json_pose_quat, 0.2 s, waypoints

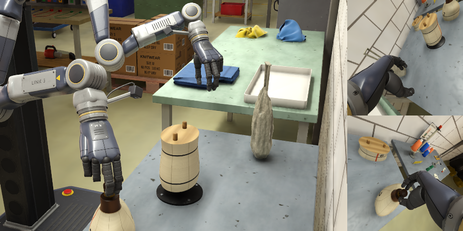R 460 -426 168, -1 1 -100, 63 -78 -1, 28, tips 15 25 124, 24 68 125, 6 69 125, -10 40 61, -22 41 55. L 510 160 211, 6 -6 -100, -69 71 -9, 66, tips 15 -6 124, 24 -87 126, 6 -87 125, -10 -40 66, -21 -39 60. Base. Camera 844 -1123 659, -30 87 -39, 95 33 0
{"right": {"position": [0.460, -0.426, 0.168], "rotation": [0.004, -0.943, -0.334, 0.003], "gripper": 0.028, "thumb": [0.015, 0.025, 0.124], "index": [0.024, 0.068, 0.125], "middle": [0.006, 0.069, 0.125], "ring": [-0.010, 0.040, 0.061], "little": [-0.022, 0.041, 0.055]}, "left": {"position": [0.510, 0.160, 0.211], "rotation": [0.019, -0.376, 0.926, -0.039], "gripper": 0.066, "thumb": [0.015, -0.006, 0.124], "index": [0.024, -0.087, 0.126], "middle": [0.006, -0.087, 0.125], "ring": [-0.010, -0.040, 0.066], "little": [-0.021, -0.039, 0.060]}, "base": [0.000, 0.000, 0.000]}

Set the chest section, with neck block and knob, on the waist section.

{"right": {"rotation": [0.000, -0.848, -0.530, -0.001], "index": [0.024, 0.069, 0.125], "middle": [0.006, 0.068, 0.125], "ring": [-0.010, 0.041, 0.062], "little": [-0.021, 0.039, 0.058]}, "left": {"position": [0.511, 0.160, 0.210], "index": [0.024, -0.088, 0.126], "middle": [0.006, -0.088, 0.125], "little": [-0.021, -0.040, 0.060]}}
